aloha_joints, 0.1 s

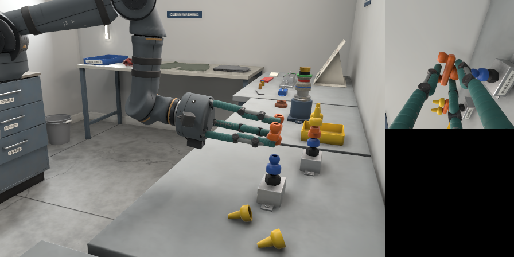R joints 5 50 66 118 67 -106 -108, 395 -549 148, 3 -99 -11, -81 4 -58, 37. Torso joints 813. Camera -302 -646 369, 89 35 -30, 37 -93 1
[0.094, 0.864, 1.154, 2.064, 1.162, -1.850, -1.892, 0.29, 0.813]

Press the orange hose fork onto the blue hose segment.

[0.061, 0.897, 1.319, 1.905, 1.269, -2.007, -1.885, 0.01, 0.813]
